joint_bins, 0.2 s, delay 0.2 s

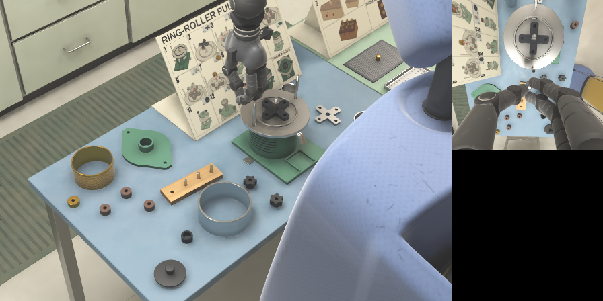R joints 100 41 -111 110 -74 2 -28, 714 -211 238, 1 1 -100, -99 -12 -1, 0, tips 0 -10 176, 15 11 178, -15 5 176. Torso joints 826. Base. Camera -312 582 1360, 57 -41 -71, -58 -82 1

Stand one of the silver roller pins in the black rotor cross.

126 132 118 124 137 124 118 0 128 128 128 128 128 128 128 128 128 127 128 128 128
